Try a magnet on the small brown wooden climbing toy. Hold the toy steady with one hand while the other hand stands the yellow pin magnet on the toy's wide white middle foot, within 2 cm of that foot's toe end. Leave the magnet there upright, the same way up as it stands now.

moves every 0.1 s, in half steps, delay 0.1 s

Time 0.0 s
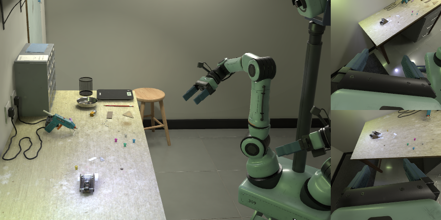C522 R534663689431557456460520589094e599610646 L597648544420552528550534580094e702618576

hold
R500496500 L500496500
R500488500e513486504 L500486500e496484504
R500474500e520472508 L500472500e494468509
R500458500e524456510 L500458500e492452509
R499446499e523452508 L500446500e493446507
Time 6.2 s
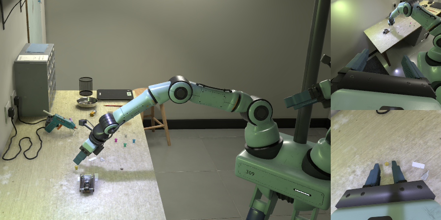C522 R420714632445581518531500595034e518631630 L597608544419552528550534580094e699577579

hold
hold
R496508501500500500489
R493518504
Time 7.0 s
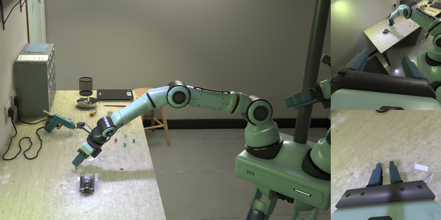C522 R418718633444581518531500595023e517637631 L597608544420552528550534580094e699577579

hold
R496508501
hold
hold
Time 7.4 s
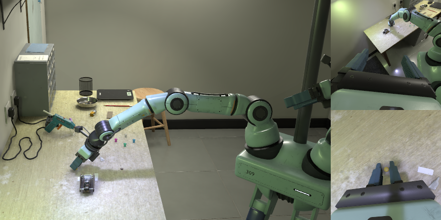C522 R416722634444581518531500595023e516643632 L597608544419552528550534580094e699577579

R500500500500500500497
hold
R500500500500500500497
hold
R500500500500500500497
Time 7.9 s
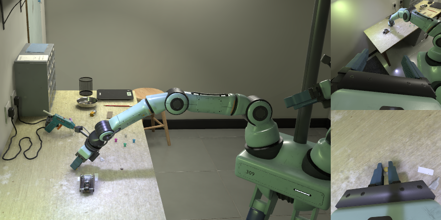C522 R416722634444581518531500595017e516643632 L597608544420552528550534580094e699577579

hold
R500500500500500500497
hold
R500498500
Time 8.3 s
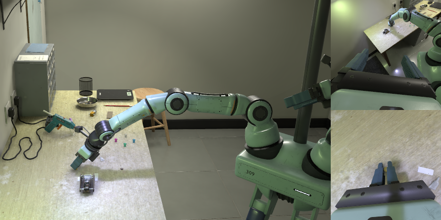C522 R416722634444581518531500595013e516643632 L597608544420552528550534580094e699577579

R500490500
R504478499
R518464493500496500500
R542458486500492500500
R573468477500486500500
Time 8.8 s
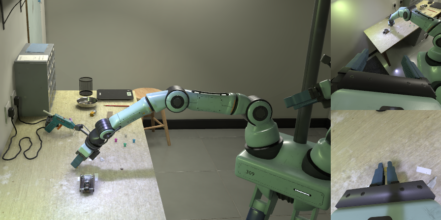C522 R417719634444581518531500595013e517639632 L597608544420552528550534580094e699577579

R602484471501482499500
R620496467501480499500
R627502465501478499500
R628504467499478499500
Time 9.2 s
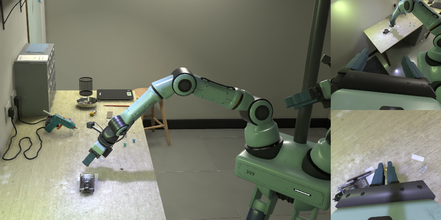C522 R431715629442581513521499598013e523620627 L597608544420552528550534580094e699577579

R627504465499478499500e566454379
R626502467500480497500e567468384
R623500467501480499500e567476398
R623498467501478499500e566480413
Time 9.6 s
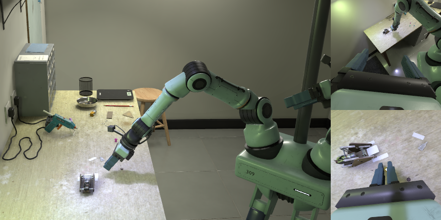C522 R453715623442581505508500600013e534610608 L597608544420552528550534580094e699577579

R623500467500478500500e566484425
R623500467500478500500e563486436
R614504470500480500500e558492444
R585520477500486500500e535512453
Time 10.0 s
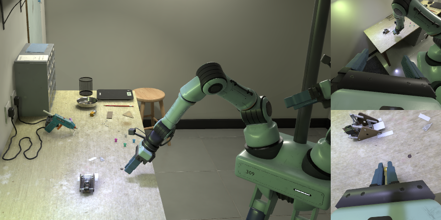C522 R474715617442581497495500600013e545607594 L597608544420552528550534580094e699577579

R551536486501490499500 L500500500
R520544494
R507536499
R501522499500500500500
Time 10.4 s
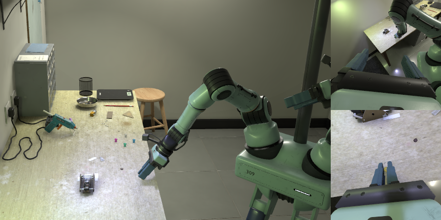C522 R486719614442581493488500599013e549610586 L597608544420552528550534580094e699577579

hold
R500502500
hold
hold
hold
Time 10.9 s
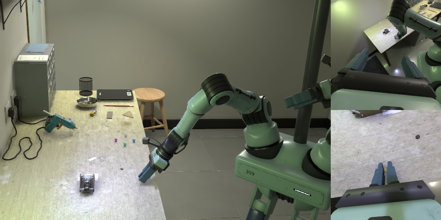C522 R486722614442581493488500599013e548613585 L597608544419552528550534580094e699577579

R500500500500500500540 L500500500500500500460
R500500500500500500540 L500500500500500500460
R500500500500500500540 L500500500500500500460
R500500500500500500517 L500500500500500500476
hold
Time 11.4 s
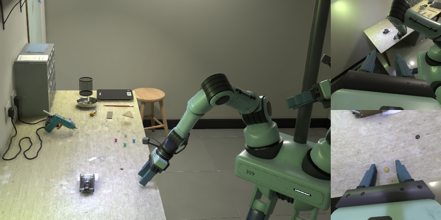C522 R486722614442581493488500599064e548613585 L597608544420552528550534580049e699577579

hold
R500498500
R501486499
R503470500
R506444500
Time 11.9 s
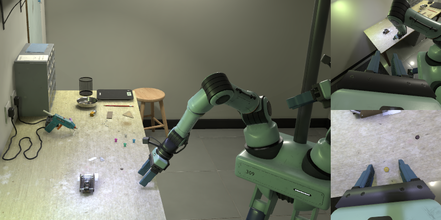C522 R486721614442581493488500599070e548613585 L597608544420552528550534580034e699577579

R507426501501498499500
R497420494507488499500
R482426490514476494500
R465444485520466491500
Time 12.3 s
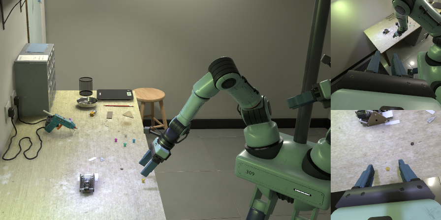C522 R487709613443582493485498599070e553601591 L598608544419552528550534580034e699577579

R453460485523462491500
R452474486523462491500
R455482486521464493500
R463488489516470493500e458482616
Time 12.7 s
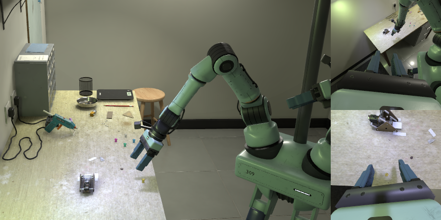C522 R480702611449586492463487592070e553591605 L597608544420552528550534580034e699577579

R472492492513478496500e458488622
R475486494508484500500e467494613
R479484493507486501500e478498585
R484486493507488499500e485504558
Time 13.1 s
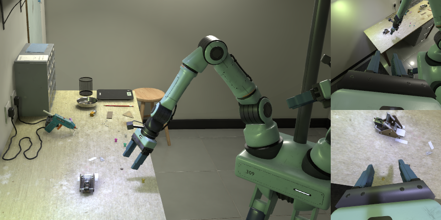C522 R474700610452587492451480585070e546589624 L597608544419552528550534580034e699577579

R487490493507488496500
R487492493507488496500
R476492490510480496500 L493506504503502497500
R465490487516470493500 L485516510506504494500
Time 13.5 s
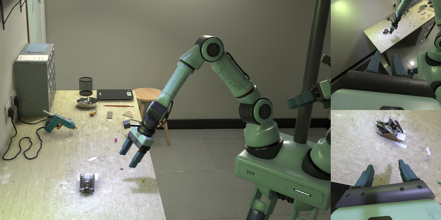C522 R472698609454588493445478580070e543590633 L597608544419552528550534580034e699577579

R455490483520462491500 L466538523510506490500
R452492483523460491500 L445558536515510484500
R452496483523458491500 L430576549520512480500
R450500485525458491500 L418586554524514476500
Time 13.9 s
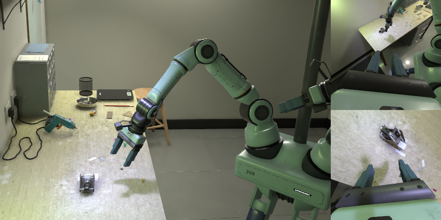C522 R464696606459591494429472564070e539594637 L591615549424555535555526579034e696576575

R450504485524458490500 L415590557525514474500
R452506486524460493500 L414592559527516473500
R452510486524460493500 L414590559527516476500
R452512486524460493500 L414590559527516476500
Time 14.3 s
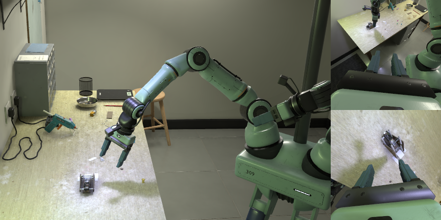C522 R456697604465594499414469540070e532602637 L577630559437560550565504576034e681575563

R452514486523458491500 L414590556527514476500
R453514488523460491500 L415588557525516474500
R453516488523460491500 L418584554524514476500
R453514488524460493500 L425578550522514477500
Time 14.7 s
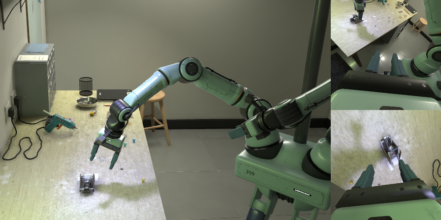C522 R447699602470595504406470514070e525612634 L562646568452559565571482569034e659579549

R458514489521462493500 L441562540517510483500
R463510489520468494500 L459544527513508487500
R476508493513480496500 L479522516
hold
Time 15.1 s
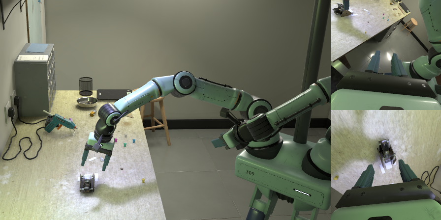C522 R440702600473596510404474490070e521624628 L552656575463557573572468561034e640587543

hold
L500500500
hold
R499500501500500500506
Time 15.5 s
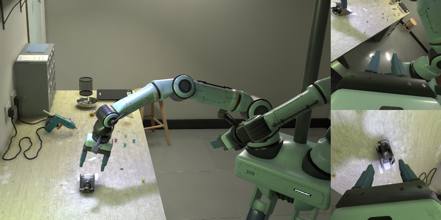C522 R439702599473596511404475487070e520628626 L551657576463556574572468561034e638588543

R496508501
R493522504
R489540506
R483556509
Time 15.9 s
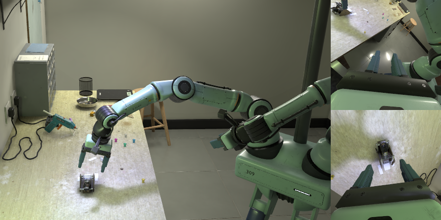C522 R439704600473596511404475487076e520629626 L551657576463556574572468561034e638589543

R480566509
R480568509
R482558507
R486546506
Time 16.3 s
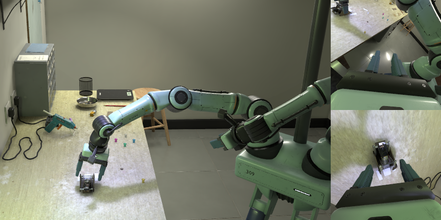C522 R436715601474596511404475487076e518638624 L551657576463556574572468561034e638589543

R490528504
R496514501
hold
R499500499
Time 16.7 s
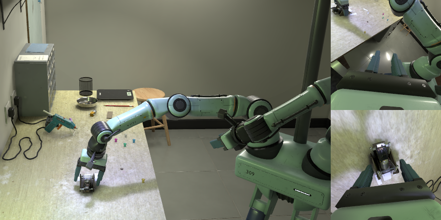C522 R434720602473596511404475487076e517646623 L551657576463556574572468561034e638588543

hold
hold
R500500500500500500496
hold
R500500500500500500496
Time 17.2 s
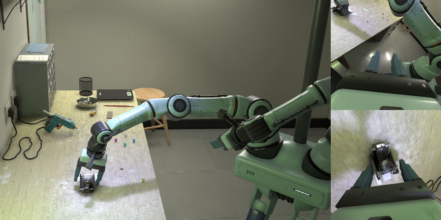C522 R434720602473596511404475487072e517646622 L551657576463556574572468561034e638589543

hold
R500500500500500500496
hold
R500500500500500500496
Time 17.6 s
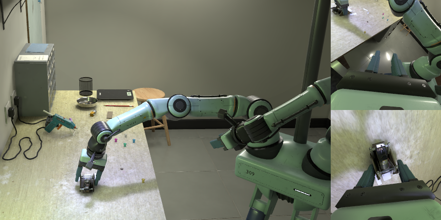C522 R434720602473596511404475487064e517646622 L551657576463556574572468561034e638589543

hold
R500502500500502500496
hold
R500502500500500500496
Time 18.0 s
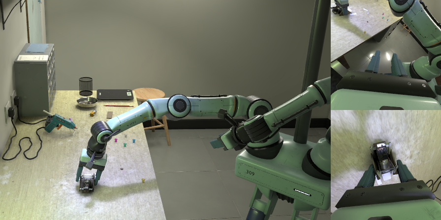C522 R434719602473596511404475487060e517646622 L551657576463556574572468561034e638589543

R500496500
R500486500
R499478499499500501506
R497474500
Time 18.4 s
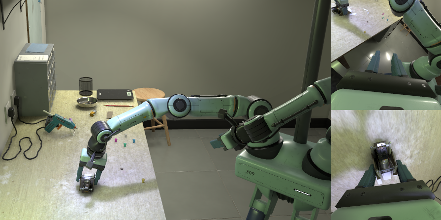C522 R434719602474596511404475487058e517645623 L551657576463556574572468561034e638589543

R497480500500500500506
R500488500500500500500
hold
hold
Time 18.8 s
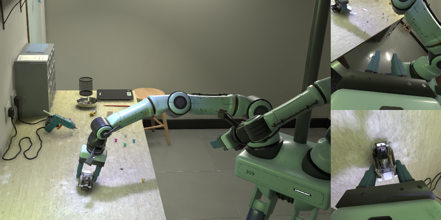C522 R434715602473596511404475487055e517643623 L551657576463556574572468561034e638589543

hold
R504500499500508500500
R510498496499516499500
R518498493497528497500
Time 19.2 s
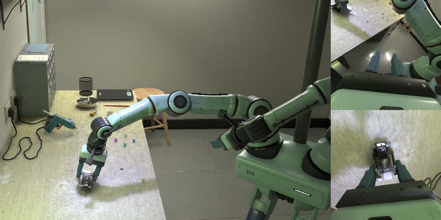C522 R434715602473596511404474488055e517643623 L551657576463556574572468561034e638589543

R525498491497536497500
R530498490497542497500
R532500490496544496500
R532498487496544496500
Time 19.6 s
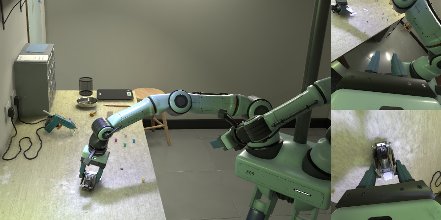C522 R438715600477596514403476507055e518641622 L551657576463556574572468561034e638589543

R532500487496546496500 L499500501
R532498487496546496500 L492506506
R532500490496546496500 L482516510499498501500
R531498488496544496500 L465534521496496501500
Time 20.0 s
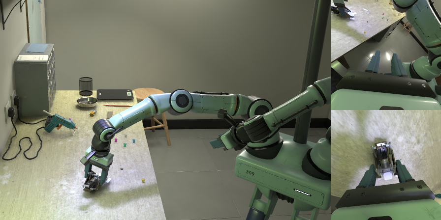C522 R443715598484597517408479534055e518640620 L551657576463556574572468561034e638589543

R531498488496544496500 L446550531492492503500
R531498486496544496500e504488487 L430568543489492503500
R532498487496544496500e506488489 L418576549484490504500
R531498486496544496500e504488490 L414582553484490504500
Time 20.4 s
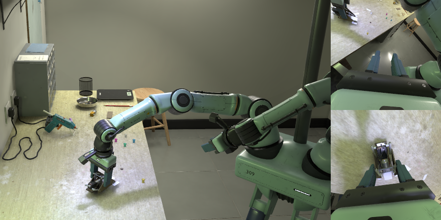C522 R449715596491598518420482557055e519638619 L543664581460559570571471565034e631592543

R532500487496544496500e503490497 L413582551484488504500
R531498488496546496500e500492503 L414582553484488504500
R531498486496546496500e500492508 L413582551484488504500
R531498486496544496500e500492508 L413582551484488504500
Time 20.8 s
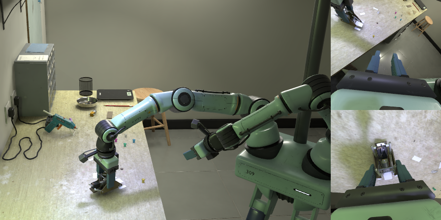C522 R454714594498599517438485577055e519636618 L528679590455564562567478571034e617599548

R531498486496544496500 L411582553484488504500
R532498487496544496500 L411582553484488504500
R531498486496544496500e500488511 L413582551484488504500
R528502486496542496500e500490514 L411582550484488504500
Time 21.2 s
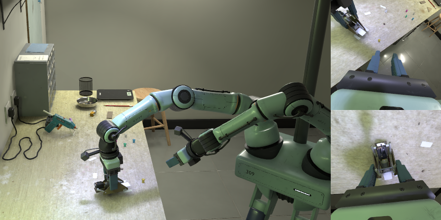C522 R460714591504599514460489591055e519635619 L513693599450568553563486577034e603610557

R525506486497538497500e499492513 L413580549484488504500
R520516491497528497500e499498507 L417576547486490506500
R511520497499516499500e500506503 L428566541487490504500
R506522500 L444550531490492504500
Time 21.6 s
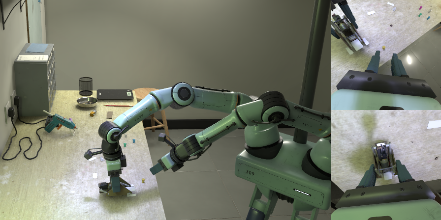C522 R464715589509599510482491598055e519633621 L498707608445571544558495581034e592623571

R501520499 L462534521
R499512499 L479516510
R499506499 L492506503
hold
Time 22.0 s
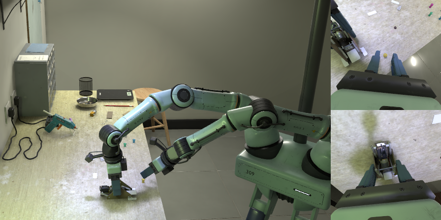C522 R465719589510599510485492599055e519635620 L491714612443572539556499583034e588632581

hold
R501502501500500500500
hold
hold
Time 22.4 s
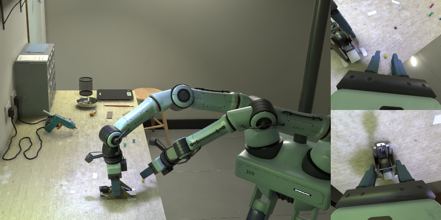C522 R465719589509599509485492599055e519635621 L490714612442572539555499583034e587633581

L497508503499500499489
L493516507
R500500500 L487530513
L485538516
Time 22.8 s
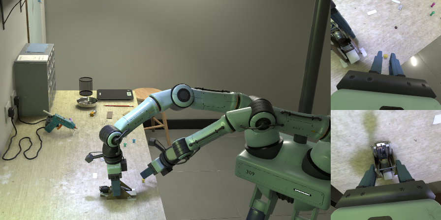C522 R465719589509599509485492599055e519635621 L490716613443572539555499583023e587634582

L483536514
L486528511
L490516507
hold
